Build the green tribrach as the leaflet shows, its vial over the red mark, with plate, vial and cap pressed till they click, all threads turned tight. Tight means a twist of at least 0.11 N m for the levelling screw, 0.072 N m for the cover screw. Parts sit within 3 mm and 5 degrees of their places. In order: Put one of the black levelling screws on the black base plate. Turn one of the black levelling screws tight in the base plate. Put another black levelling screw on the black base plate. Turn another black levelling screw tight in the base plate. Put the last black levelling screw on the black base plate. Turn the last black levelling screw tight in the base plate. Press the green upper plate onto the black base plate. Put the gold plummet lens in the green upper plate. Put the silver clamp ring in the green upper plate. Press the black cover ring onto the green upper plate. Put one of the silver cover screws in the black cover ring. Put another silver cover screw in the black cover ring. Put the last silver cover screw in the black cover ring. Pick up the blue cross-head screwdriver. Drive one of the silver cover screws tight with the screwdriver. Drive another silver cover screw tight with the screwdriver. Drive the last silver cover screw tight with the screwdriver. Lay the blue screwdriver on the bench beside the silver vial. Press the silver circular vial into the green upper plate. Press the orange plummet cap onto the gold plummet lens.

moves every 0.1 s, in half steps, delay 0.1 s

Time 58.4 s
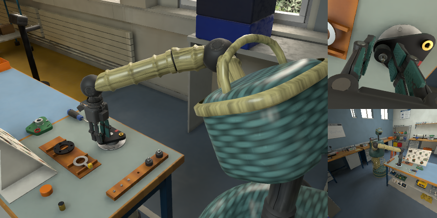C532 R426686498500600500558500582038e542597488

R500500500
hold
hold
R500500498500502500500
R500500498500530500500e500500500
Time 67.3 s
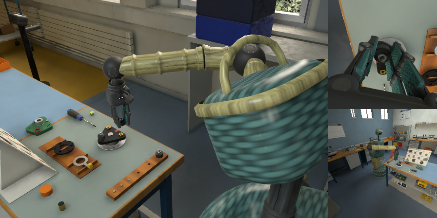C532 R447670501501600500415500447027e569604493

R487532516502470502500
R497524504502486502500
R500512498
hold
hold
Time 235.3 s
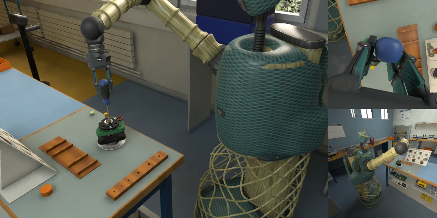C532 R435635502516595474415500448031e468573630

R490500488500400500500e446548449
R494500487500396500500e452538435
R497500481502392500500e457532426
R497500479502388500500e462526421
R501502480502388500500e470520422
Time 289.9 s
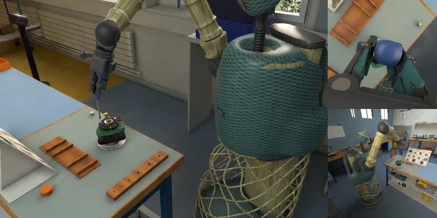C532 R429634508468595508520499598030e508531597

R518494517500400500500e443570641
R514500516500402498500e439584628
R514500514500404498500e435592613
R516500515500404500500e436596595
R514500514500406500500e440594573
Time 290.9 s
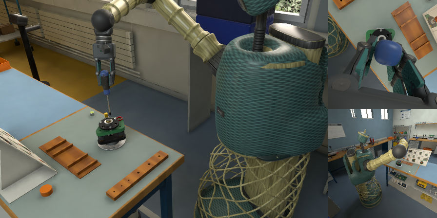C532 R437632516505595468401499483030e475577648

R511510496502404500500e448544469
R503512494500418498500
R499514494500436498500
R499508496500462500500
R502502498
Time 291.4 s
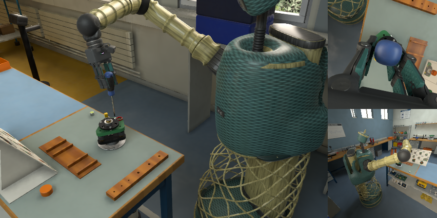C532 R437635516525595479437499422030e466584641

hold
hold
hold
hold
R500502498502500500500
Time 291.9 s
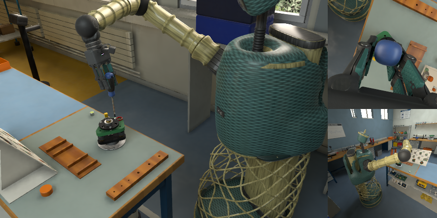C532 R437635516526595480442499419030e465585640

R500506498
R500508500
R500508500
R500508500
R500510500500504500500
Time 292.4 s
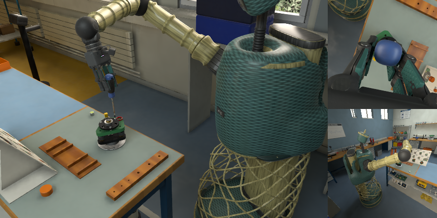C532 R437637516526595481442500419030e465585640

R502506500500522500500
R504506503500544500500
R505506505500570500500e532486538
R507506505500588500500
R509506506500592500500
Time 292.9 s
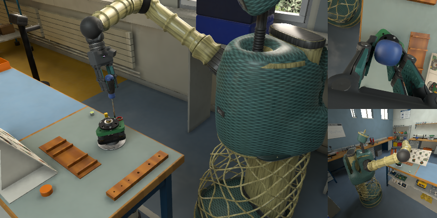C532 R438637516518595474419500442030e469583645

R510506500502592500500e550450518
R512506498502590500500e548442502
R509506495502590498500e551432488
R511506498500588498500
R511506498500588498500
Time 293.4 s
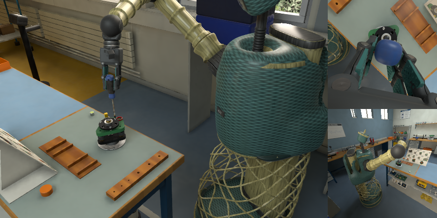C532 R441637517489594469406499533030e486564648

R507506493503588496500e557408434
R508506491503590496500e559406412
R508506489503594496500e566404395
R506506489501598496500e568408377
R504504486501602496500e566418365
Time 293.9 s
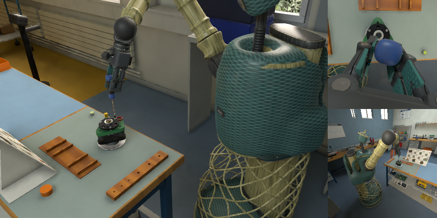C532 R443638515469594488463500593030e505539624

R504504486500604498500e560434358
R500504486500606498500e552450356
R496504489498606498500e543466361
R494504489498606500500e531480371
R495504491500594502500e522492392
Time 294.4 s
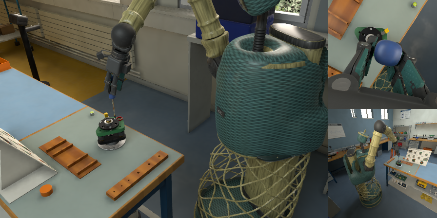C532 R443638512473595516550499587031e517527593

R495504493500572502500
R496504497500546502500
hold
hold
R498494502500496500500
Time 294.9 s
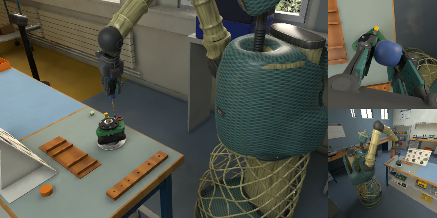C532 R442638511486595529589499546030e520526575

R500484502500486500500
R502482502500468500500e502496541
R505488505500448500500e494500564
R505494507500422500500e483504592
R507500509500400500500e470516623
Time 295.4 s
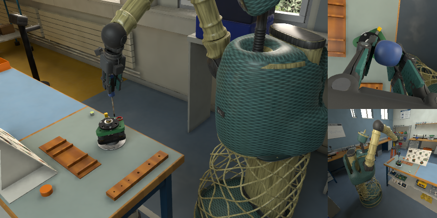C532 R442635511477595523570499572030e519526589

R508500511500392500500e457530641
R506500515498392500500e446548645
R498500512498396498500e435564641
R496502510500398498500e426582634
R496502510500402500500e426590620
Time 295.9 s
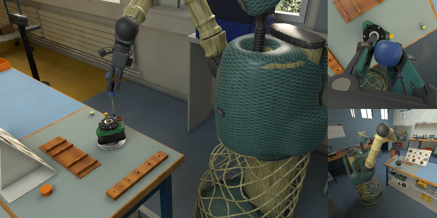C532 R443635514469595493475500597030e503541627

R494502509500406500500e431594602
R495500507500410500500e432594582
R491500505500410500500e435594564
R491500503500410500500e438588547
R493502503500410500500e441582529
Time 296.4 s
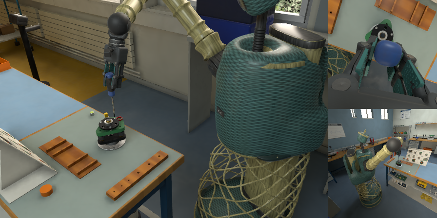C532 R441635517486595471409500542030e485566648

R492500501500410500500
R490502498500410500500
R490502496500408500500e444554481
R491500494500406500500e445548467
R491500492500404500500e449536453
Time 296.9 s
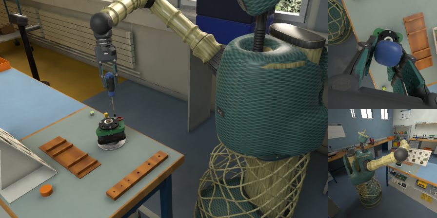C532 R439635517511595470406499465030e473579648

R494500487502400500500e448528443
R494500485502396500500e450522433
R496500485502394500500e455518430
R500500486502392500500e459516427
R502500486502390500500e465512427
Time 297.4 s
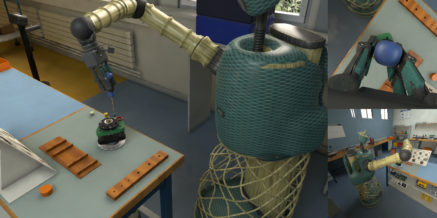C532 R437635514531595495486500401030e458588629

R504502486502400500500e476504435
R504500488502422500500e496478451
R503498496500452500500e505472470
R500496498500480500500
R500500500
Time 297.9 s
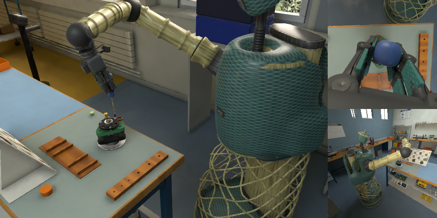C532 R437635512527595517553500415030e455586618

hold
hold
R504504499500500502500
R502512498
R500514500
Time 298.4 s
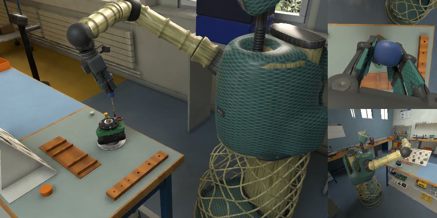C532 R437636512526595517555500416030e455586618

R500512502498504500500
R502506502500524502500
R499506504500550502500
R497506508500580500500e519496546
R496506514498602500500e526496563
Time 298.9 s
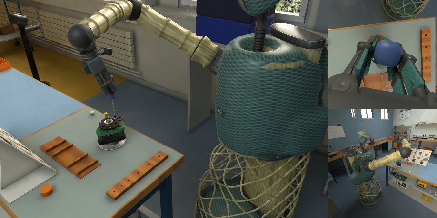C532 R437638512528595511538500407030e456585621

R500506514498610500500e535488571
R502506512500610500500e542482568
R507506509502608500500e547476562
R509506508502606500500e550470555
R509506506502602500500e552464543
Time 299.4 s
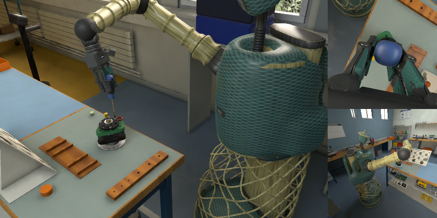C532 R437638516525595481442499419030e467582640

R508506503502598498500e554458531
R508506501502596498500e554448517
R510506500502594498500
R511506498502592498500
R511506496502592498500e564418468
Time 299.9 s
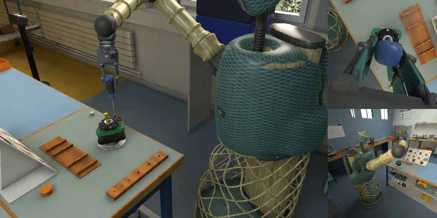C532 R440638517499595468400499499030e482569648

R511506496502592498500
R509506495501592496500
R509506493501594496500e578398405
R508506489503596496500e580400383
R508506489503596496500e580412367
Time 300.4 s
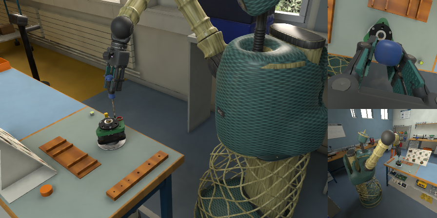C532 R442638516475594479436500576030e503543633

R506506489501596496500e575426360
R504506488501596496500e568444355
R500506488501598496500e558460353
R498506488500602498500e548474354
R496506489500608500500e538486354
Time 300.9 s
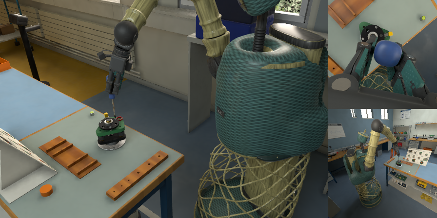C532 R443638513470595507521500598031e523525595

R493504491500606500500e528500367
R491504494500586500500e517506395
R496502499500556502500e509506433
R500492502
R502484502502492502500
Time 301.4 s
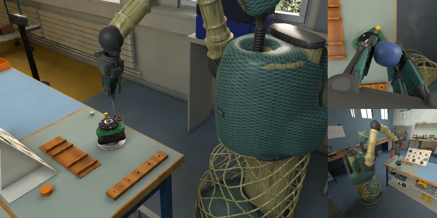C532 R441638511486595527587499550030e529524566

R502484502502466500500
R503490505500442500500e493496568
R507496507500416500500e480498608
R506498511500398500500e466506634
R504500511500396500500e453518642
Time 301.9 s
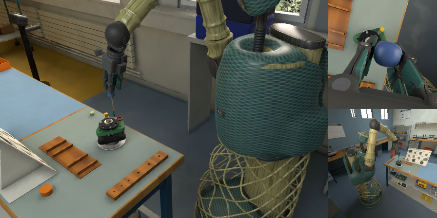C532 R442635512475595519559499581030e529523580

R503502509500402500500e442532645
R499502508500404498500
R498500510500406498500
R498500510500408500500e420578633
R497500508500408500500
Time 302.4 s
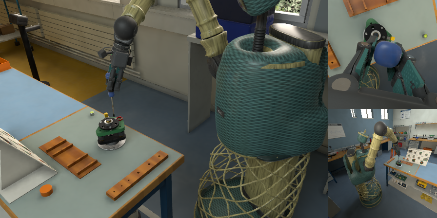C532 R443635515471595489460499592030e508538625

R491500507500406498500
R491502505500408498500e415602588
R493502505500410500500
R491502503500410500500
R490500500500410498500
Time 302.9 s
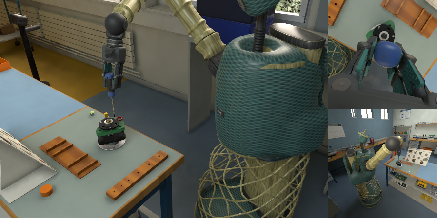C532 R441635517491595471404499527030e487563646

R488500498500410498500e436572508
R492500497500408500500e438564494
R493502495500406500500e443550477
R493500493500404500500e445540463
R493500491500400500500e447534451
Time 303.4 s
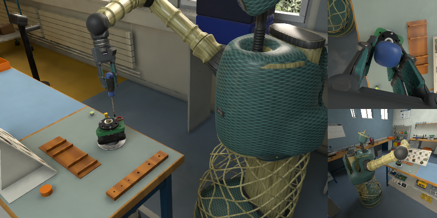C532 R438635517515595473413499450030e473577645

R494500489500396500500e449526439
R496502485502392500500e450524431
R498502486502388500500
R502500486502388500500
R504498486502400500500
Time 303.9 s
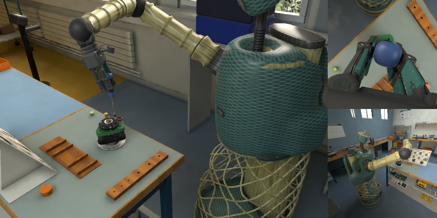C532 R437636514531595498496499400030e460585629

R504500488502422500500e479510454
R503500492502452500500
R502500500500480500500
hold
hold
